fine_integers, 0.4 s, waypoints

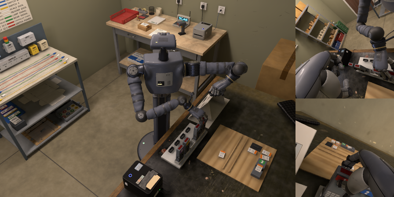R 344 266 1020, 3 39 -92, 67 67 31, 22, tips 16 25 124, 24 62 125, 7 63 125, -10 43 56, -22 41 51. L 413 303 1297, 20 -10 -98, -10 99 -12, 14, tips 17 -26 107, 17 -68 108, 7 -43 74, -10 -40 66, -22 -39 60. Base. Camera 1597 -162 2362, -75 2 -66, 6 100 -4
34448,26560,102021,-10869,-27692,-5764,2243,1591,2511,12438,2449,6246,12514,657,6261,12467,-992,4302,5563,-2165,4145,5055,41272,30293,129689,-1654,29385,-1589,1443,1731,-2612,10653,1714,-6771,10768,652,-4340,7449,-966,-4042,6621,-2156,-3897,5994,0,0,0

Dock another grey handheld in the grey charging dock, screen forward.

34451,26724,101062,-10873,-27688,-5798,865,1687,3612,12238,2349,5745,12413,657,5861,12364,-1005,4329,5542,-2098,4061,5112,41223,30295,129696,-1652,29382,-1590,1488,1653,-2594,10638,1697,-6776,10770,651,-4404,7457,-966,-4041,6630,-2139,-3899,6003,0,1,-1
